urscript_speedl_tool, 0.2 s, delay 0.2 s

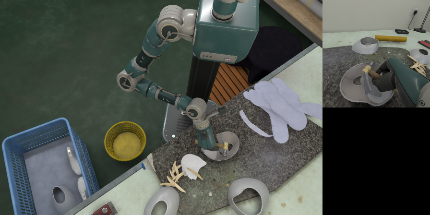R 249 1173 366, 51 86 -2, -5 0 -100, 0, tips 15 42 122, 17 51 123, 7 45 62, -10 44 56, -22 42 51. Camera 1978, 0 90 43, 100 0 0

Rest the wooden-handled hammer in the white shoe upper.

speedl(in_tool([-0.012, -0.005, 0.029, 0.00, 0.00, 0.00]), a=5)
rq_move(255)
set_thumb([0.000, 0.000, 0.000])
set_index([0.000, 0.000, 0.000])
set_middle([0.000, 0.000, 0.000])
set_ring([0.000, 0.000, 0.000])
set_little([0.000, 0.000, 0.000])
